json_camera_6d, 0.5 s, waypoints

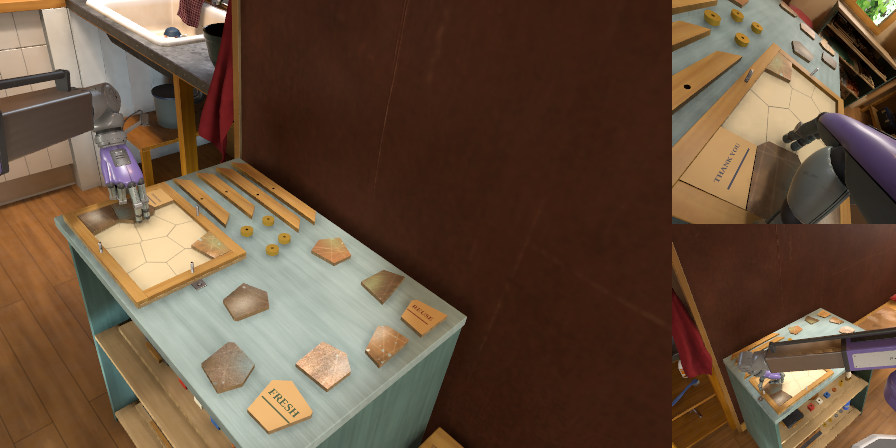R -459 -49 1163, -16 75 64, 58 60 -56, 93, tips 15 -6 122, 24 101 120, 6 102 123, -8 32 78, -18 32 70. Base. Camera 719, 10 -81 -58
{"arm": {"position": [-0.459, -0.049, 1.163], "rotation": [0.802, -0.279, 0.529, 0.576, 0.597, -0.559], "gripper": 0.093, "thumb": [0.015, -0.006, 0.122], "index": [0.024, 0.101, 0.120], "middle": [0.006, 0.102, 0.123], "ring": [-0.008, 0.032, 0.078], "little": [-0.018, 0.032, 0.070]}, "base": [0.000, 0.000, 0.000]}

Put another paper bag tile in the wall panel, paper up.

{"arm": {"position": [-0.437, -0.071, 1.118], "rotation": [0.697, -0.361, 0.619, 0.697, 0.543, -0.468], "gripper": 0.086, "thumb": [0.015, -0.002, 0.122], "index": [0.023, 0.100, 0.120], "middle": [0.006, 0.098, 0.123], "ring": [-0.008, 0.031, 0.077], "little": [-0.018, 0.033, 0.071]}, "base": [0.000, 0.000, 0.000]}
